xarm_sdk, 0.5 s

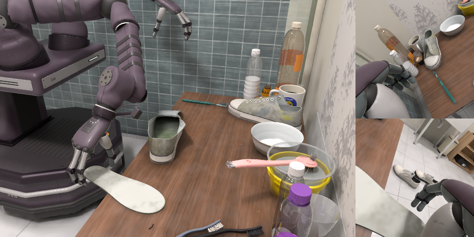R 473 -386 12, 0 0 -100, -34 -94 0, 86, tips 15 -8 140, 23 92 140, 7 93 141, -9 32 70, -22 32 62. L 488 203 260, 0 0 -100, -100 0 0, 114, tips 15 24 137, 21 -109 141, 4 -109 141, -13 -110 136, -28 -111 118. Camera 879 -966 521, -26 85 -46, 96 29 0
right.set_servo_cartesian([472.5, -385.6, 11.6, 179.8, 0.1, -19.7])
right.set_gripper_position(639)
right.move_thumb(15.1, -8.3, 139.6)
right.move_index(23.4, 92.4, 140.5)
right.move_middle(6.5, 92.6, 140.8)
right.move_ring(-9.1, 32.2, 69.6)
right.move_little(-22.3, 32.2, 62.1)
left.set_servo_cartesian([488.5, 203.1, 260.4, 179.9, 0.0, -90.0])
left.set_gripper_position(850)
left.move_thumb(15.1, 24.4, 137.4)
left.move_index(21.0, -109.2, 140.6)
left.move_middle(4.0, -109.3, 140.5)
left.move_ring(-12.5, -110.0, 135.9)
left.move_little(-28.1, -111.1, 118.1)

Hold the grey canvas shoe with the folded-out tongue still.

right.set_servo_cartesian([471.7, -385.6, -15.5, 179.8, 0.0, -19.7])
right.set_gripper_position(579)
right.move_thumb(15.2, -5.8, 139.7)
right.move_index(23.4, 88.4, 140.5)
right.move_middle(6.5, 88.7, 140.6)
right.move_ring(-9.1, 32.2, 69.2)
right.move_little(-22.3, 32.2, 62.2)
left.set_servo_cartesian([488.5, 203.1, 260.4, 180.0, 0.1, -90.0])
